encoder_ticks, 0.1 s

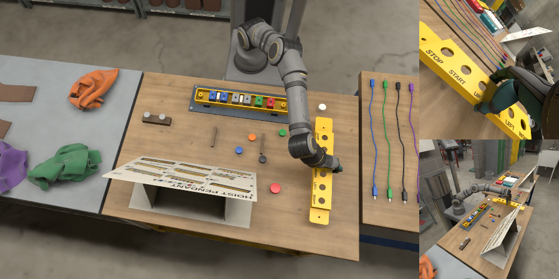R joints -35 51 -32 51 62 78 -85, 545 286 59, -1 0 -100, 2 100 0, 51, tips 13 8 105, 20 72 105, 5 72 105. Torso joints 388. Base. Camera 884 29 1035, -37 -12 -92, -16 98 -7
1651,2627,1679,2630,2753,2938,1082,51,13,8,105,20,72,105,5,72,105,388,0,0,2048

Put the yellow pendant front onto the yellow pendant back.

1651,2626,1679,2632,2753,2938,1082,37,17,51,91,18,48,101,5,49,99,389,-2,0,2048
